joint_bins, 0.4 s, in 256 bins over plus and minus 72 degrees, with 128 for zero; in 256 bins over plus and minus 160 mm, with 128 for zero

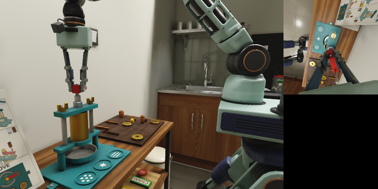R joints -24 38 14 71 -9 72 -83, 525 322 271, 1 1 -100, 85 52 1, 23. Torso joints 344. Base. Camera 78 727 339, 45 -88 -17, -89 -46 1

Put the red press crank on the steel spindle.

128 129 128 130 128 126 128 0 128 128 128 128
